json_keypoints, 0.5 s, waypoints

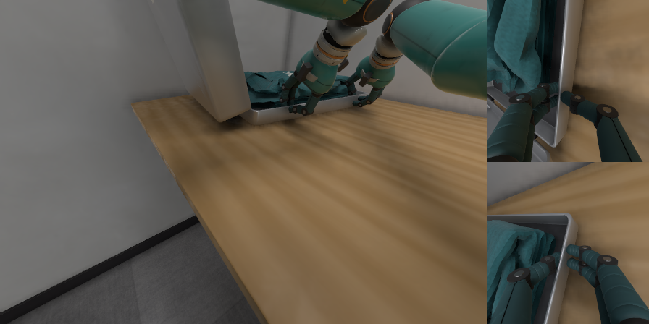R 800 -267 31, 64 -12 -76, -58 -72 -38, 3, tips 0 -15 144, 12 6 146, -12 5 146. L 650 -51 32, 47 25 -84, -67 -52 -53, 0, tips 0 -2 139, 12 -17 147, -12 -17 148. Base. Head 8 34. Camera 188 12 171, 82 12 -56, 14 -99 0
{"right": {"points": [723.1, -252.3, 121.7, 807.2, -258.4, 35.5, 793.7, -275.1, 26.6], "thumb": [0.0, -15.0, 144.4], "index": [11.5, 5.8, 146.1], "middle": [-11.5, 5.0, 145.8]}, "left": {"points": [593.4, -81.6, 133.2, 643.5, -56.7, 26.5, 656.9, -46.3, 37.1], "thumb": [0.0, -2.3, 138.7], "index": [11.5, -16.7, 147.3], "middle": [-11.5, -16.7, 147.8]}, "base": [0.0, 0.0, 0.000], "head": [0.141, 0.595]}

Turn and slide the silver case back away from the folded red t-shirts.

{"right": {"points": [725.3, -250.8, 120.6, 809.8, -256.1, 35.0, 798.5, -270.6, 27.1], "thumb": [0.0, 12.6, 128.5], "index": [11.5, -17.4, 133.3], "middle": [-11.5, -16.3, 133.9]}, "left": {"points": [595.0, -80.0, 132.9, 645.2, -54.7, 26.4, 658.6, -44.1, 37.2], "thumb": [0.0, -19.3, 127.0], "index": [11.5, 7.2, 136.3], "middle": [-11.5, 9.3, 134.8]}, "base": [3.4, -10.9, 0.017], "head": [0.143, 0.595]}
